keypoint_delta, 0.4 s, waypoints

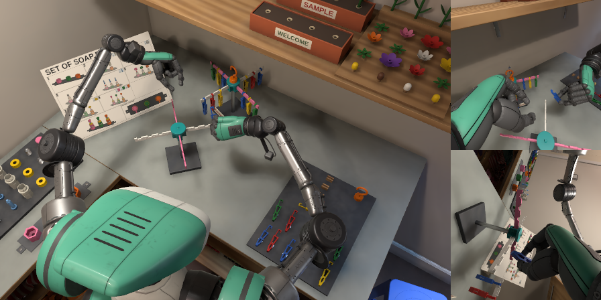R -33 951 775, -41 49 77, -89 -3 -46, 2, tips 16 35 124, 16 59 125, 7 45 63, -10 43 56, -22 42 51. L -159 834 844, 38 85 -36, -76 7 -64, 9, tips 15 -30 125, 16 -63 125, 6 -44 75, -10 -40 66, -21 -39 60. Base. Camera 1181, 0 82 58, 100 0 0

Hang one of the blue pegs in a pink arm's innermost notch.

R449492526465466500476470500t501510497i502489496m500500500r500500500l501499500 L523513494495497490505495493t500500500i499499500m499500500r500500500l501499500 B500500500
